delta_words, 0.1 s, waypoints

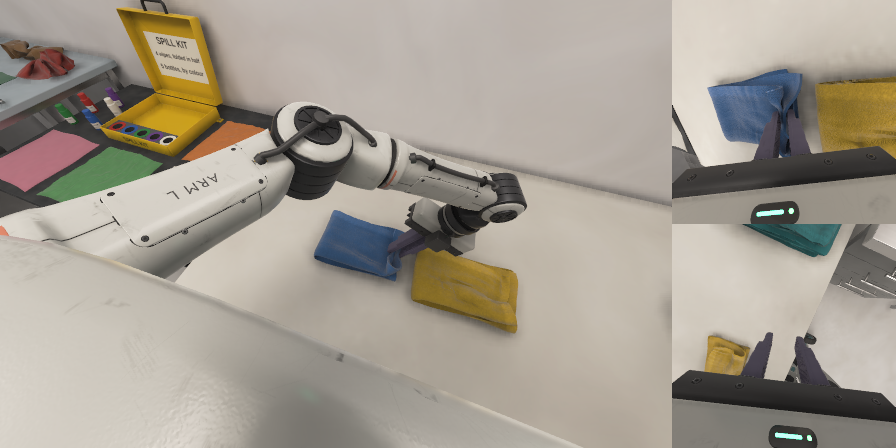R 477 336 -17, 0 100 0, -16 0 -99, 40. L 147 514 290, -39 91 16, 84 42 -33, 14. Base. Head 20 54. Camera 1350, 0 81 58, 100 0 0

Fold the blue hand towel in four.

R cw 1 L right 0 tipaway 0 open 10 B500500500 E499500
